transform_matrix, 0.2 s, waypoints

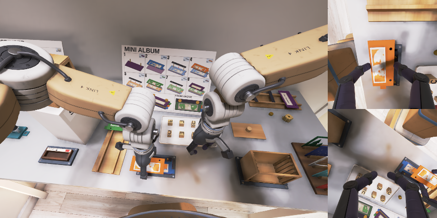R 306 -139 125, 1 2 -100, -35 93 1, 22, tips 0 -20 146, 0 19 146. L 289 46 58, -1 1 -100, 99 -14 -1, 52, tips 0 34 146, 0 -34 147. Base. Camera 94 -5 609, 63 -3 -77, -5 -100 0
right matrix: -0.935 -0.355 0.013 0.306 -0.354 0.935 0.018 -0.139 -0.019 0.012 -1.000 0.125; gripper: 0.022; thumb: 0.000 -0.020 0.146; index: 0.000 0.019 0.146
left matrix: 0.143 0.990 -0.007 0.289 0.990 -0.143 0.011 0.046 0.010 -0.008 -1.000 0.058; gripper: 0.052; thumb: 0.000 0.034 0.146; index: 0.000 -0.034 0.147
base: 0.000 0.000 0.000

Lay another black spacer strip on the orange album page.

right matrix: -0.999 -0.047 0.001 0.302 -0.047 0.999 0.009 -0.181 -0.001 0.009 -1.000 0.143; gripper: 0.023
left matrix: 0.143 0.990 -0.002 0.286 0.990 -0.143 0.008 0.023 0.007 -0.004 -1.000 0.049; gripper: 0.037; thumb: 0.000 0.029 0.145; index: 0.000 -0.027 0.145
